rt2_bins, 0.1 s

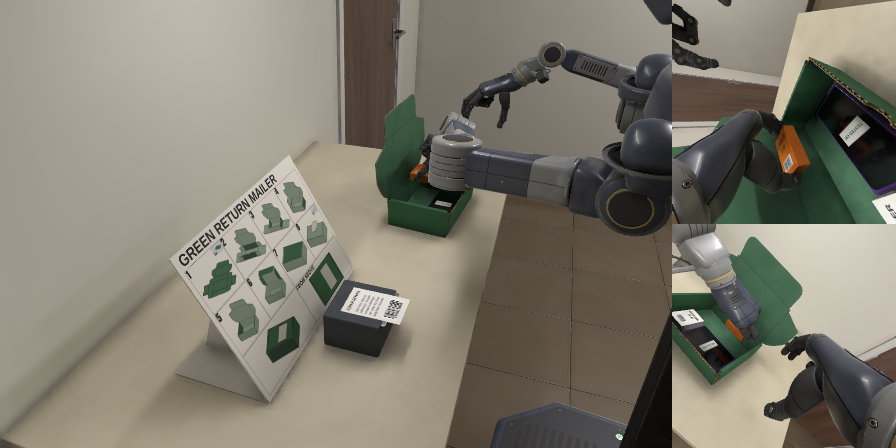R 462 -381 200, 20 7 -98, 92 34 21, 80, tips 15 -1 124, 24 94 125, 6 94 125, -10 40 66, -22 39 60. L 571 -219 92, 59 0 -81, -1 100 0, 63, tips 15 -8 124, 23 -87 125, 7 -87 125, -10 -42 56, -22 -42 51. Base. Camera 142 1087 742, 41 -75 -51, -89 -46 -2

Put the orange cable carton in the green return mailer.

0 128 128 128 128 128 128 42 128 128 128 128 128 128 128 128 128 128 128 128 128 128 128 128 127 116 128 128 128 125 128 128 128 128 128 128 128 128 128 128 128 128 128 128 128 128 128 128
